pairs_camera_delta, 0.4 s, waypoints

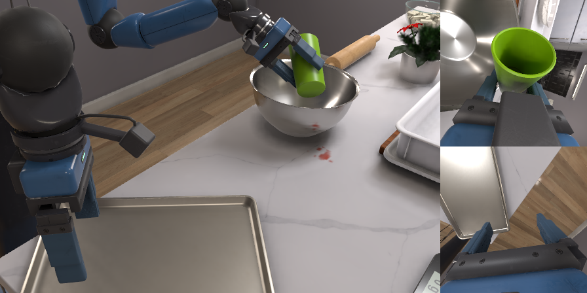R -162 104 514, 4 85 52, 10 51 -85, 94. L 190 -162 978, 76 64 12, 49 -43 -76, 63. Camera 598, 4 -82 -57

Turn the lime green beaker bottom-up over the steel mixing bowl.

R: position x=+0 y=+0 z=+0 | L: position x=+20 y=+4 z=+17 rotation rx=-20.0 ry=-19.7 rz=-3.6 grip=-10
